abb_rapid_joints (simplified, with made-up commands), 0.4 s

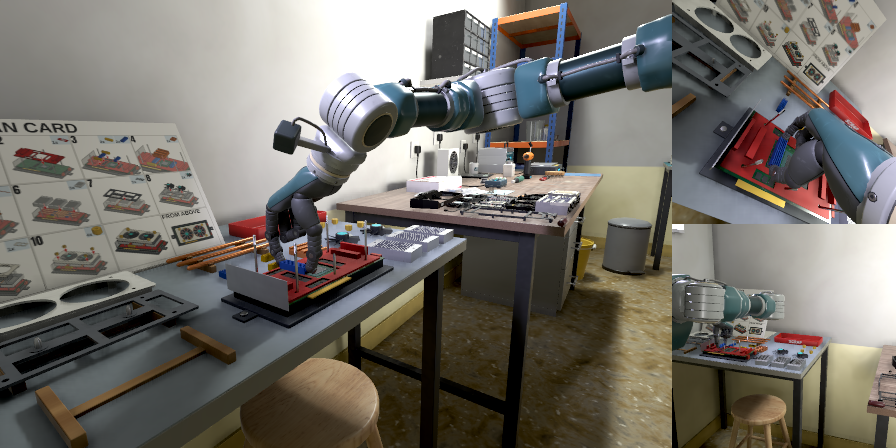R joints 80 8 -94 95 43 -82 87, 534 147 51, -1 0 -100, 100 7 -1, 30, tips 15 17 124, 15 77 125, 6 45 62, -10 43 56, -22 42 51. Torso joints 592. Base. Camera 150 474 213, 66 -72 -22, -74 -67 -3
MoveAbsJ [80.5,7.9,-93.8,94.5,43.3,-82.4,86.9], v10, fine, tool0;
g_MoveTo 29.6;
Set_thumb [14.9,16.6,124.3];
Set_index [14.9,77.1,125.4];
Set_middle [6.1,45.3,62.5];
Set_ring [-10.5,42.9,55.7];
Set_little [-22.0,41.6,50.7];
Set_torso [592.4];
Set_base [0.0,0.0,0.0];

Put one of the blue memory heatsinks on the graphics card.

MoveAbsJ [79.4,8.3,-94.2,94.4,42.3,-81.4,87.3], v30, fine, tool0;
g_MoveTo 14.0;
Set_thumb [15.5,25.4,123.3];
Set_index [15.8,68.7,124.6];
Set_middle [6.1,44.5,63.0];
Set_ring [-10.2,42.4,56.0];
Set_little [-21.4,41.2,51.0];
